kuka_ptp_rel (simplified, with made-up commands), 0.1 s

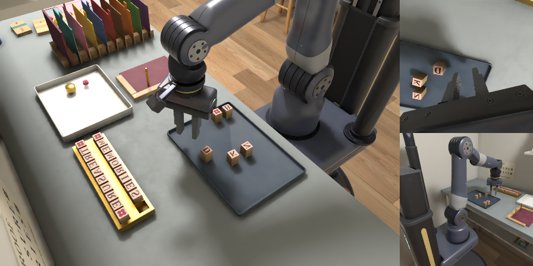R joints 0 14 93 0 73 -32, 435 -2 851, 1 0 -100, 53 -85 0, 26. Torso joints 284. Base. Camera 706 423 1390, -39 -55 -74, -82 58 0

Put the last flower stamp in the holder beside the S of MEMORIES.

PTP_REL {A1 1.11, A2 -3.31, A3 3.51, A4 0.01, A5 -0.19, A6 6.42}
